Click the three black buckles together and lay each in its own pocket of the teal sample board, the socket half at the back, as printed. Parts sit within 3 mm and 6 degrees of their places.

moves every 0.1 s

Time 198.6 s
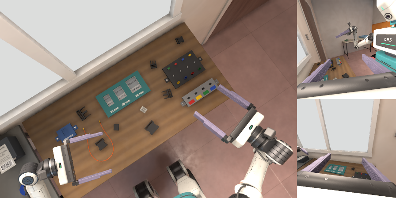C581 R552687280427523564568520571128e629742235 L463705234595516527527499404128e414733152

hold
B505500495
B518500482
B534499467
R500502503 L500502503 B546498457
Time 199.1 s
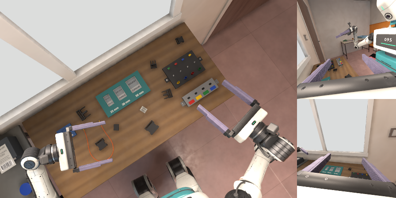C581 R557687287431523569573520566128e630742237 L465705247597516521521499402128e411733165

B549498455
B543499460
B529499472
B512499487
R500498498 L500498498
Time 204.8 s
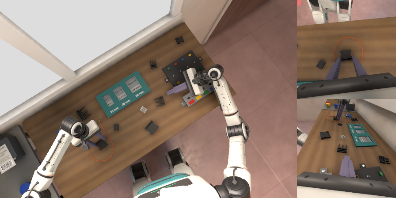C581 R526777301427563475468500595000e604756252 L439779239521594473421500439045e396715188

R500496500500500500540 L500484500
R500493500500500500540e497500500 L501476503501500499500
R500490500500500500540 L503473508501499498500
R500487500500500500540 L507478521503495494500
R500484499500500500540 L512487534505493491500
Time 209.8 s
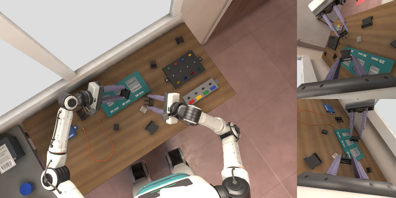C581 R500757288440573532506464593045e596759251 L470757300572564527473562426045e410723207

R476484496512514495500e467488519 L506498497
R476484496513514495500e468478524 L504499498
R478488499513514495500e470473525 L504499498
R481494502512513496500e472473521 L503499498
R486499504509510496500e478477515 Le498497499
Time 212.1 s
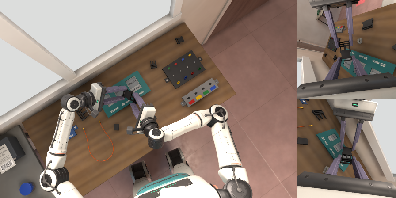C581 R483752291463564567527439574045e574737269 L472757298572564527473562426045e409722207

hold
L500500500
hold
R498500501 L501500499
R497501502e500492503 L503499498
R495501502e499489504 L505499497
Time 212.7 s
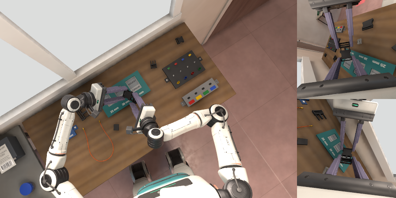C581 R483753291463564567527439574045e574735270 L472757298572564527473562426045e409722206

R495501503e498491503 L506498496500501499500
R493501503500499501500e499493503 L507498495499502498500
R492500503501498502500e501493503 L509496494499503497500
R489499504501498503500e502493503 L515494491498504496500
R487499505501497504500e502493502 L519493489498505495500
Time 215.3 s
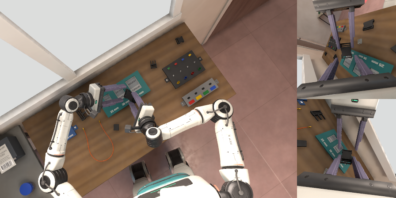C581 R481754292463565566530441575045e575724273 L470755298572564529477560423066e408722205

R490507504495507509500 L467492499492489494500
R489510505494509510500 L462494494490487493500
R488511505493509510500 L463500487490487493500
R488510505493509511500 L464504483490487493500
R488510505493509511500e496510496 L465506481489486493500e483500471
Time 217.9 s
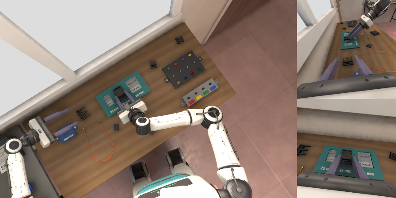C581 R465775299456566561583505555045e569738268 L410761270566557549560501420066e391719166

R500502503502500499500
R500502502504500498500
R500501500504500498500e497494502
R500501499503500499500e498491503
R500501499e498492503
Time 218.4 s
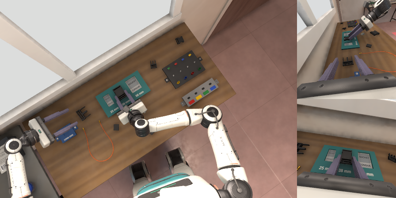C581 R465775299457563564583500555045e568736269 L410761270566557549560501420066e391719166

hold
hold
hold
R500500500500500500513
hold
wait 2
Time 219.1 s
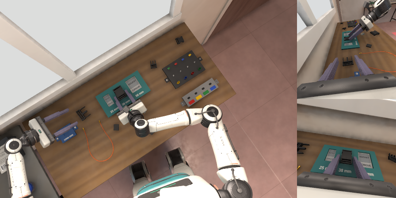C581 R465776299457563564583500555058e568735269 L410761270566557549560501420066e391719166

hold
hold
R500496500 L500500500500500500512
R500489500 L500501500
R505482496499500499500
R512479488497498497500 L501502501
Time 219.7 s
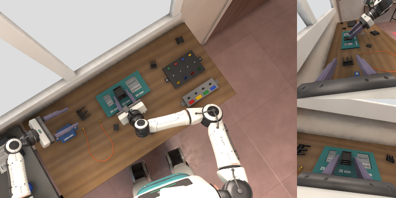C581 R466771298457564564583500555058e568733270 L410762270566557549560501420078e391719166

R521482478494496494520 L501504501
R529488470491494492500 L501505501
R533492465489494491500 L501506500
R534494463489493490500 L502507501
R535494463489493490500e516488504 L501508501
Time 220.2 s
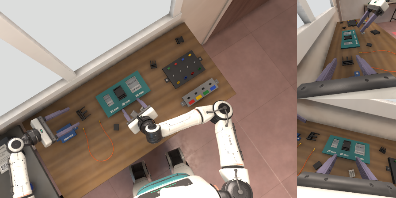C581 R481764282461578548577498564078e577727273 L410764270566557549560501420078e391720167

R535494464489493490500 L501508501
R535494463489493490500 L501507501
R535494463488494490500 L501506501
R530499468489495491500 L501505501
R522508476492495493500 L501504501
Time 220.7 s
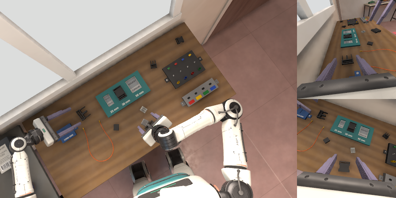C581 R499762263471592527568500573078e584723274 L411768271566557549560501420078e392722167

R513514486495497495500 L501503501
R505516495
R500513499 L500501500
hold
hold
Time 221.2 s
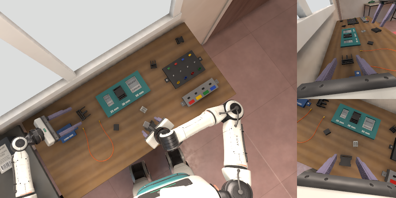C581 R503768260474594523566500575078e586726273 L411769271566557549560501420078e392722167

R500500500
hold
R499504501 L502503501
R498512502 L505509503499499500500
R497519502 L507514505
R497521502500499500500 L508517506
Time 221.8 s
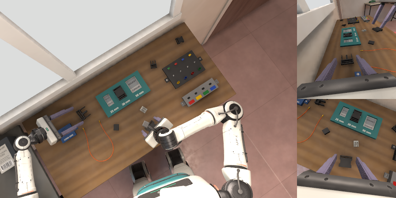C581 R502771260475594523566500575078e586729272 L413772272565558549560500420078e392724168

R498518502 L507516504
R499513502 L505511502
R500507502500500500460 L503505501500500499460
R500503500500500500460 L501502501500500499460
R499501499500500500460 L499501501500500500460
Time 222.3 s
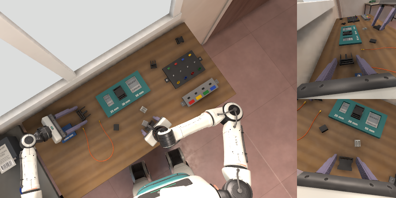C581 R501779261474594522566500576078e588731271 L415778274566557549560499420074e393726170

L500500500500500500460
R500499500500500500460 L500500500500500500460
R500499501500500500490 L500500500500500500490
R500500501500500500490 L500500500500500500490
R500500500500500500490 L500500500500500500490
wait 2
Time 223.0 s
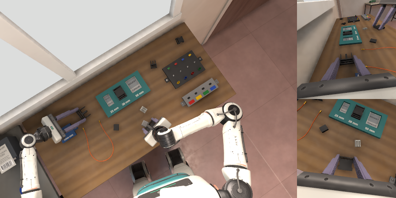C581 R501779261474594522565500576057e587731271 L415778274566557549560499420057e393726170

hold
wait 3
R500492500499503502500 L500496500500499502500
R499483500497507504500 L500492500501499504500
R498476502495510507500 L500485500502498506500
R495474505493512508500 L501481500502497508500
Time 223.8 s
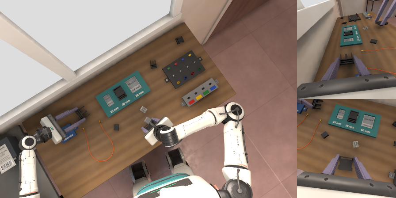C581 R500771262469593520573509567057e588730271 L415773274560561552562505422057e392724167

R488482509493514509500 L504479499502497510500
R481491514493514509500 L507481499502497511500
R478496516493514510500 L511484498503497511500
R478497516493515510500 L515487497503497511500
R478497517493515510500 L517488497503497511500
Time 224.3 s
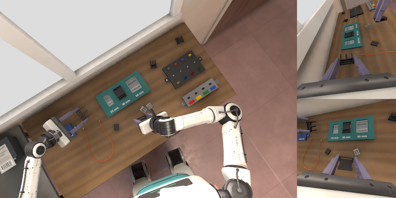C581 R490766269459589517585531542057e587732271 L421764273543569558564522426057e390716159

R478497517493514510500 L517488498503497510500
R478497517494514510500 L517489497503496510500
R478497517494514510500 L518489497503496511500
R478497516493514510500 L518488497502497511500e499491503
R478497516493515509500 L517489497502497511500e499492505
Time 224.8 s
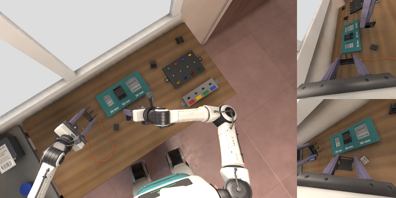C581 R478765279448583518585551513057e583737269 L431758271524573564562539432057e389712157

R478497517493515509500 L517489498503496511500e500497509
R478497516493514510500 L517489497503496511500
R478497516493514510500 L517488498503497511500
R478496517494514510500 L517489498502497512500e503509524
R480497515494513509500 L516490498502497511500e506526527
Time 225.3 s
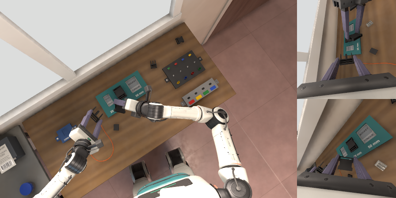C581 R466763288439576522574565483057e576741267 L440751270503572569556556439057e390712165

R482498513495512508500 L513491498502497509500e511539528
R482497513495512508500 L511493500502497509500e514538530
R480497515494513509500 L510496502503496510500e516531531
R481497512493514509500 L509499504503496511500e518526531
R485495504493514509500 L506501507503496510500e519523528
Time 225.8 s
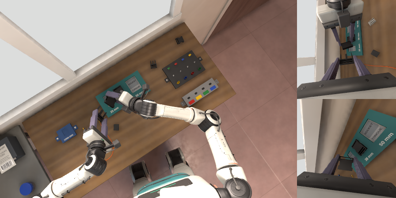C581 R455761294434569529556572459057e569745264 L446749271486568572548568445057e397730181

R490494497494513508500 L503503507502497508500e516518521
R494495494496510507500 L502503505501498506500e512513514
R497496494497506505500 L501502503501499504500e508508508
hold
hold
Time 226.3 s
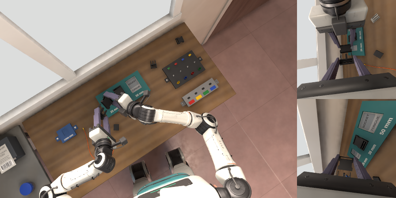C581 R453760292432565534544573447057e566749261 L447750273478565573544573448057e403737188

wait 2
L501500500
L502500501e506507503
L503501503e509510505
L503503505e508509505
L502503505e506506504
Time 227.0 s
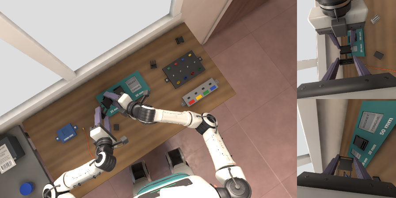C581 R453760292432565534544573448057e566749261 L448750274479565573544573448057e405740189

L501502505
L502502505
L503503505e507506504
L502502504
hold
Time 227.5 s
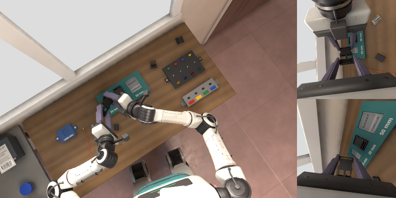C581 R453760292432565534544573448057e566749261 L449752277479565573544573448057e408743191

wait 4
R499501499
hold
hold
hold
R499499498 L501500502
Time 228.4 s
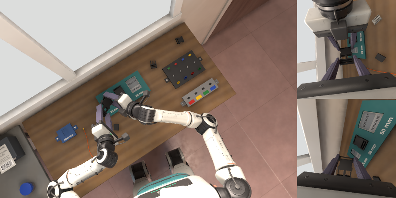C581 R453760292432565534544573448057e566749261 L449752277478565573544573448057e408743191

R498498495 L502502505
R497497493 L503503506
R497496493 L503502507e507508503
R496496492499498501500 L504502507501501499500e509511502
R494496489498497502500 L505502508501502499500e507510500
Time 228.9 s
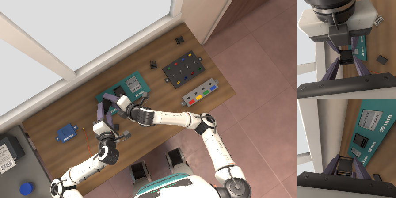C581 R452759290432565534544573448057e565749261 L450753279478565573544573448057e410745192

R491494484497495503500 L506503510502503498500e507510498
R489492479497494504500 L508503511e507511498
R488491477497493505500 L509504512503503498500e508511499
R487490475 L509503513e506510498
L509503512504504497500e504508496
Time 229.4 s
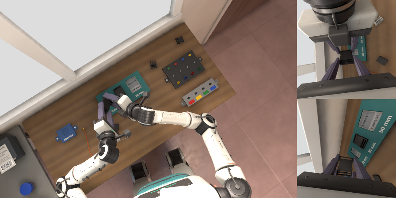C581 R453759291432565534543573447057e565749261 L450753280478566572543573447057e414749193

R487491476 L507503511
R490492481498495503500 L505502508503503498500
R493495487499496502500 L503500504502501499500
R496498493500498501500 L500500501501500499500
R499500499500500499500 L499499499501500500500
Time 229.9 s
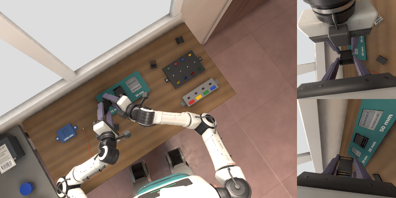C581 R452759290432565534543573447057e565749261 L450753279478565572544573447057e414750192

R500501501 L498499498
hold
hold
hold
L499499499500500500521
hold
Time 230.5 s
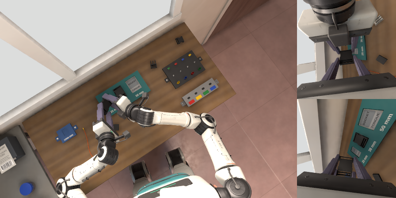C581 R452759290432565534544573447057e565749261 L449753279478565572544573447057e414750192

hold
R502501502501501500500
hold
R500500500500500500500
R500500501
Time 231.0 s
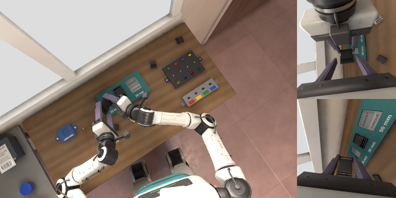C581 R452759290433565535544573448057e565749261 L449752279478565573544573448078e413750192

R502500503501497498500e503493505
R505501506503494495500
R508503510505491492500 L500499499
R510505512506489490500 L500499498
R511505514506488489500 L500498498
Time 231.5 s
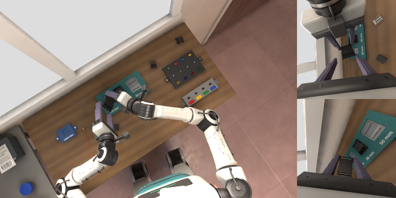C581 R456761295437571530560570461057e567743265 L449752278478565573544573448078e413749192

R511504514506488488500 L500498497
R511504514507487488500 L500497496
R511504514507487489500 L500497495
R512504515506488489500 L500496495
R512504514506488488500 L500496495
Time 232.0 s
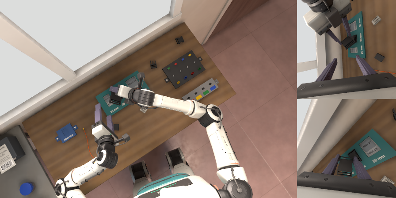C581 R463763303447581526581557486057e567734269 L449750276478565573544573448078e413749191

R511504514507488488500 L500496494
R511504514507488489500 L500495493
R511505514507487489500 L500495493
R511505514507487488500 L500495493
R511504514507488488500 L500496493
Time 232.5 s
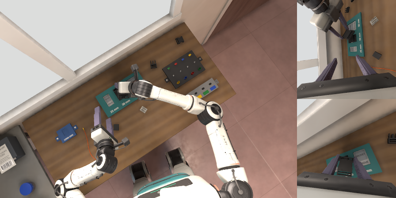C581 R468766311460588525592538514057e565727271 L449748272478565573544573448078e412749191

R511503514507488489500 L499496494
R511504514506488489500 L499496495
R511504514506488489500 L500496496
R511505514507487488500 L500497496
R511505514507487488500 L500498497
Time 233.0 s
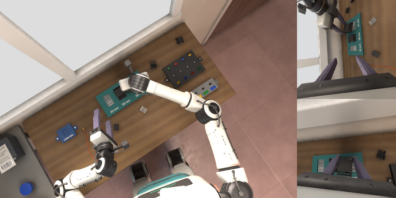C581 R474768317472592528591517537057e562721272 L449746270478565573544573448078e412748191

R509509510507488489500 L500499497
R505513506506489490500 L500499498
R502514503505491491500 L500499499
R500510501504494494500 L500499499
R500505500502497497500
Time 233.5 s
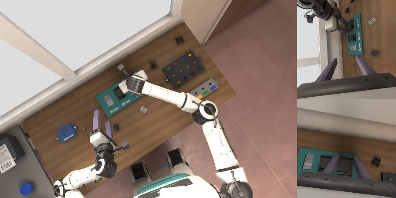C581 R476774321483593534584496554057e558720271 L449745268478565573544573448078e412748191

hold
hold
hold
R501491497
R504482494
R508476489
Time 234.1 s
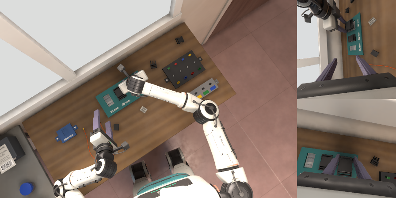C581 R477770319483593534584496555057e559718272 L449745268478565573544573448078e412748191

R509476486
R507485490
R503495496
hold
R499500500500499500500
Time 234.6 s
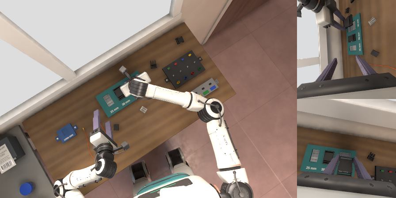C581 R480764315483593534584496555057e563716273 L449745268478565573544573448078e412748191

hold
hold
R496511507501500501500
R492523512
R492527512501500501500
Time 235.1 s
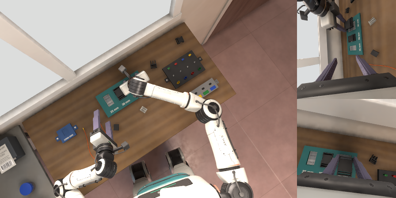C581 R478770319482592534583496555057e561718273 L449745268478565573544573448078e412748191

R494524509501500502500
R496516505
R499508501
R499503498
R499502497499500500500
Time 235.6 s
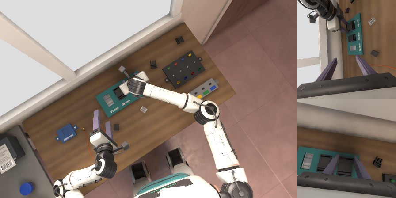C581 R476776320481592535583497555057e560721272 L449745268478565573544573448078e412748191

R499503497497500501500
R500502500496500502500
R500502501
R501502501499500500500
hold
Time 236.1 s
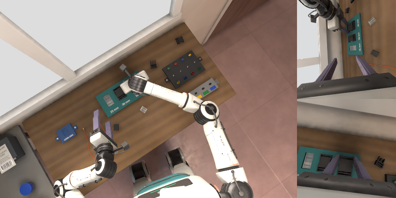C581 R476777320479593531583500555057e560722272 L449745268478565573544573448078e412748191

hold
R500500501500500500513
hold
hold
R500500500
hold
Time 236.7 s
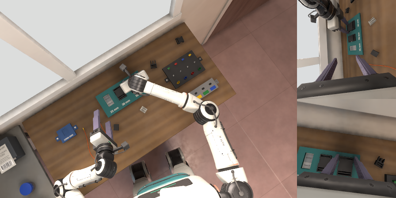C581 R476777320479593530583500555070e560722271 L449745268478565573544573448078e412748191

hold
R500499500
R500493500
R501485501
R506479505501500501500
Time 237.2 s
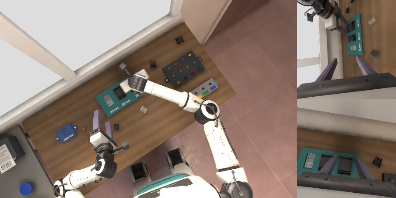C581 R477773321479593531583501555070e560720272 L449745268478565573544573448078e412748191

R514478510502501502483
R525485519504502502500
R534492526506503503500
R539496529507504504500
R540497530508504504500
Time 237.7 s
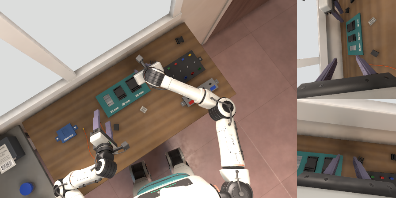C581 R493766333476588541586500551053e575719275 L449745268478565573544573448078e412748191

R539498529508503503500
R539497529507503503500
R539497530507504504500
R539497530507504504500
R539497530507504504500
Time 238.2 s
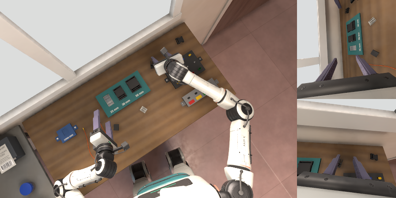C581 R515765349473579555589499545053e594722273 L449745268478565573544573448078e412748191

R539497529507503503500
R539497529508503503500
R540496530508504504500
R540497529508504504500
R538498529507504503500
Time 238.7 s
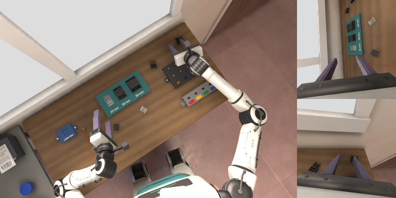C581 R534763364472570566592500540053e608723268 L449745268478565573544573448078e412748191

R530504525506503503500
R520510520504502502500
R510515512502501501500
R501513506
R499509502
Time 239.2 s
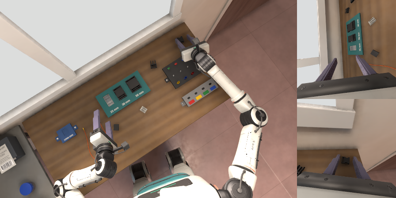C581 R544769373472565571593500537053e610726267 L449745268478565573544573448078e412748191

hold
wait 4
R499499500
hold
hold
hold
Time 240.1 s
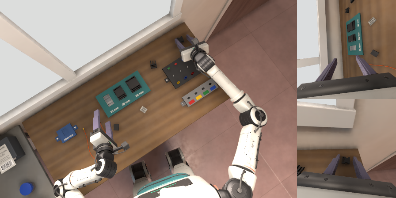C581 R543769373472565571593500537053e610726267 L449745268478565573544573448078e412748191

R499506504
R498513508
R497517509
R497517509501500500500
R498513506
